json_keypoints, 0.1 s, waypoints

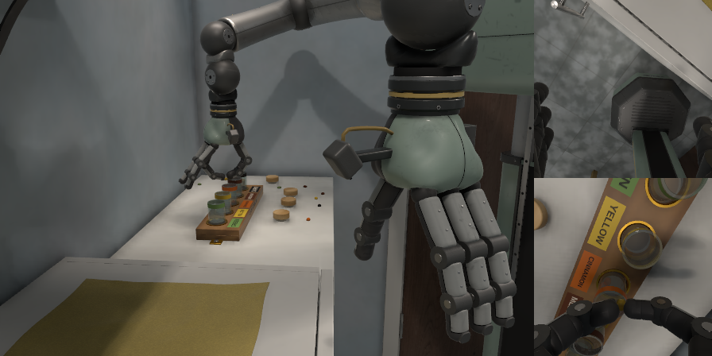R 366 -484 89, 0 -3 -100, 100 -2 0, 3, tips 0 -12 129, 23 92 137, 0 8 130, -23 94 136. L 432 219 169, 0 0 -100, 0 -100 0, 126, tips 0 76 145, 23 -74 147, 0 -74 147, -23 -74 147. Base. Camera 711 522 360, -40 -88 -25, -91 41 -2
{"right": {"points": [365.7, -480.8, 209.4, 354.5, -483.9, 89.4, 377.4, -484.4, 89.5], "thumb": [0.0, -12.4, 129.2], "index": [23.0, 92.0, 136.6], "middle": [0.0, 8.2, 130.4], "ring": [-23.0, 93.9, 136.5]}, "left": {"points": [432.7, 219.2, 289.2, 432.4, 146.3, 169.2, 432.4, 292.4, 169.3], "thumb": [0.0, 75.7, 144.9], "index": [23.0, -74.1, 146.5], "middle": [0.0, -74.1, 146.5], "ring": [-23.0, -74.1, 146.5]}, "base": [0.0, 0.0, 0.000]}

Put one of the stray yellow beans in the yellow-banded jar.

{"right": {"points": [380.2, -463.1, 209.9, 370.3, -464.7, 89.9, 390.3, -464.5, 89.9], "thumb": [0.0, -10.7, 128.4], "index": [23.0, 92.6, 137.4], "middle": [0.0, 5.7, 129.1], "ring": [-23.0, 96.5, 134.4]}, "left": {"points": [432.5, 219.3, 289.8, 432.4, 146.2, 169.9, 432.4, 292.3, 169.8]}, "base": [-0.5, -0.4, 0.000]}
